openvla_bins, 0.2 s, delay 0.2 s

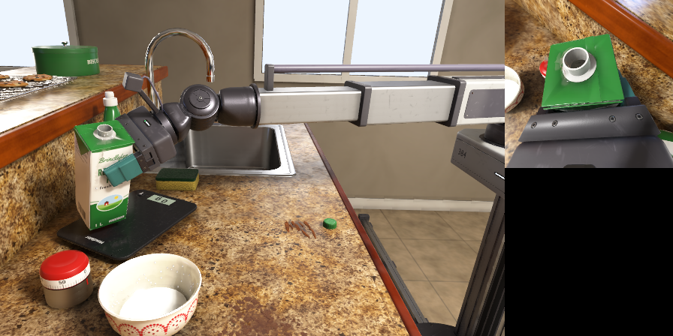R -239 -12 575, -78 52 -35, -62 -62 48, 66. Camera 1278, 2 -93 -37

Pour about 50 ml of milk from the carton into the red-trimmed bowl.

129 125 141 109 131 111 158
